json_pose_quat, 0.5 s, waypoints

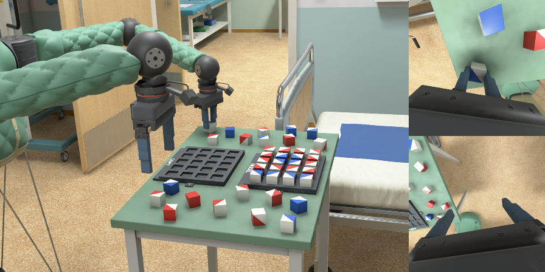R 847 -372 270, 0 0 -100, 0 -100 0, 110. L 678 486 30, 0 0 -100, -38 -92 0, 31. Camera 1277 -1334 695, -30 89 -35, 95 30 -5
{"right": {"position": [0.847, -0.372, 0.270], "rotation": [0.001, 1.000, -0.001, -0.001], "gripper": 0.110}, "left": {"position": [0.678, 0.486, 0.030], "rotation": [0.001, 0.981, -0.196, -0.001], "gripper": 0.031}}

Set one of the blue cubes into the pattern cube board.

{"right": {"rotation": [0.000, 1.000, 0.000, 0.000]}, "left": {"position": [0.686, 0.421, 0.087], "rotation": [0.001, 0.987, -0.162, -0.001], "gripper": 0.021}}
